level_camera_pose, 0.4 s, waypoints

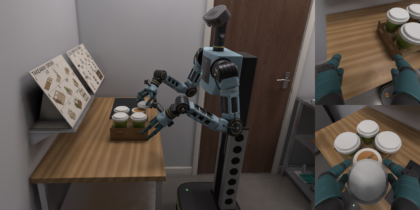R -76 555 1433, -47 71 -53, -75 0 66, 69, tips 18 -43 131, 19 43 131, -19 53 130, -19 -53 130. L -24 567 1098, -68 71 20, 29 0 96, 112, tips 19 66 131, 19 -66 131, -19 -66 131, -19 66 131. Base. Camera 717, 1 37 93, 100 -2 0
R481639608453571447425500566069t500500500i500500500m500500500r500500500 L494642525432571520529500596112t500500500i500500500m500500500r500500500 B500500500

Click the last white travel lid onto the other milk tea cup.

R472641598453571447425500567070m500450492r500550492 Lm500500499r500500499
